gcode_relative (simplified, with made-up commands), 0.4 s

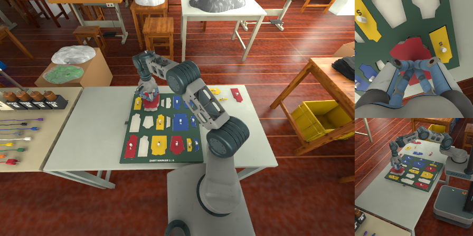R 623 287 62, 0 0 -100, 96 29 0, 5, tips 0 -10 157, 13 0 157, 0 14 158, -12 0 157. Base. Head -4 56. Camera 12 159 720, 56 -4 -83, -7 -100 0

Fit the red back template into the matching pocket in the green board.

G91 G1 X0.7 Y3.0 Z-1.9 A-0.2 B0.3 C-0.7 S0.0
